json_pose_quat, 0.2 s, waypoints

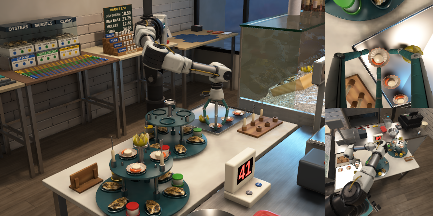R 436 -305 20, 0 -1 -100, -20 98 -1, 70, tips 0 -42 200, 36 21 199, -36 21 200. Base. Camera 763 -2118 820, -30 88 -36, 95 31 -2
{"arm": {"position": [0.436, -0.305, 0.020], "rotation": [0.000, -0.100, 0.995, -0.003], "gripper": 0.070, "thumb": [0.000, -0.042, 0.200], "index": [0.036, 0.021, 0.199], "middle": [-0.036, 0.021, 0.200]}, "base": [0.000, 0.000, 0.000]}

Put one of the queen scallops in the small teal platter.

{"arm": {"gripper": 0.050, "thumb": [0.000, -0.036, 0.200], "index": [0.032, 0.019, 0.199], "middle": [-0.032, 0.019, 0.199]}}
